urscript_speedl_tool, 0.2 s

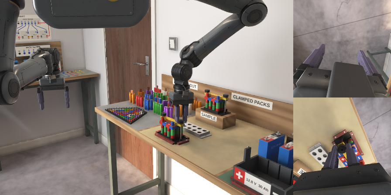R 142 415 1127, 0 100 0, -97 -1 -24, 25. L -395 339 1114, 0 100 0, 98 0 18, 94. Base. Camera 523, -1 27 96, 100 2 0

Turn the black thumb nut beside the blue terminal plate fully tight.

speedl(in_tool([-0.002, 0.000, 0.000, 0.03, 0.00, 1.61]), a=5) # right
rq_move(213) # right
speedl(in_tool([0.000, 0.000, 0.000, 0.00, 0.00, 0.00]), a=5) # left
rq_move(0) # left
set_base([0.000, 0.000, 0.00])
